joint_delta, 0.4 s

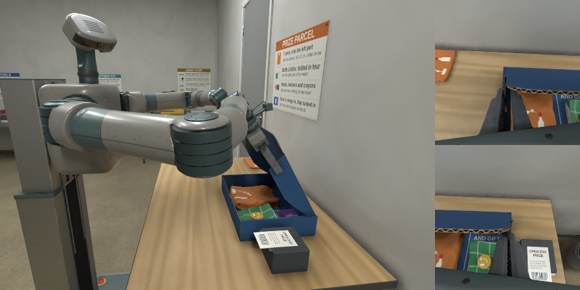R joints 90 42 -83 117 -121 86 80, 685 -188 1020, 58 0 -81, -9 -99 -6, 3. L joints 90 42 -84 117 -121 86 85, 683 194 1018, 57 1 -82, 17 -98 10, 13. Torso joints 678. Base. Camera 387 -908 1302, 13 96 -26, 99 -13 1

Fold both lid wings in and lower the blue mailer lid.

R496492499471502488481502 L501492494474498486487499 T503 B488500500
